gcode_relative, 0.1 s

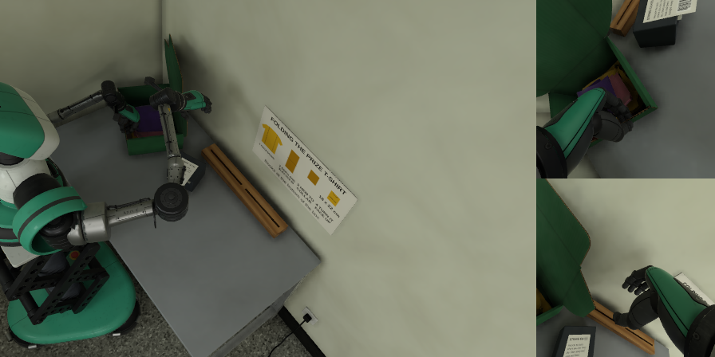R 597 -30 363, 22 1 -98, 97 6 22, 50, tips 15 14 125, 21 79 125, 4 80 125, -13 80 122, -27 81 109. L 451 211 95, -29 12 -95, -88 36 31, 0, tips 16 -40 123, 21 -54 125, 4 -55 124, -12 -55 122, -27 -53 109. Base. Camera -49 -825 1534, 48 30 -82, 74 -64 19

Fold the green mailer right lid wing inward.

T1 G91 G1 X0.0 Y0.0 Z0.0 A0.0 B0.0 C0.0 S50.1
T2 G91 G1 X-0.3 Y-5.5 Z0.1 A0.0 B0.0 C0.9 S0.0
